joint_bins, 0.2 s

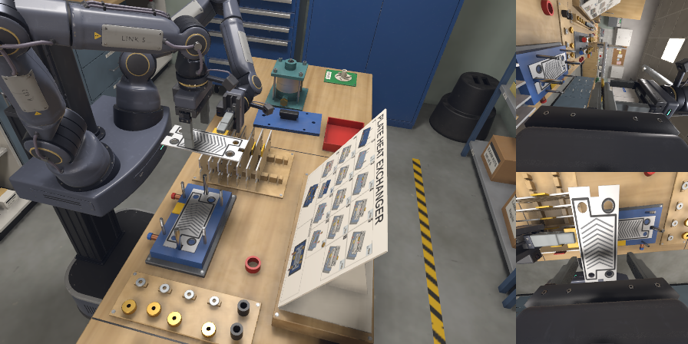R joints -7 15 26 102 -24 77 40, 379 -105 247, -1 0 -100, 0 -100 0, 92. L joints 27 48 39 112 61 47 -50, 420 -45 210, -3 -100 -4, 1 -4 100, 3. Torso joints 482. Base. Camera 668 -753 756, -15 72 -67, 97 24 4

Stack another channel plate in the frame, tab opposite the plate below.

127 129 128 127 128 128 129 214 133 132 132 133 137 124 115 0 128 128 128 128
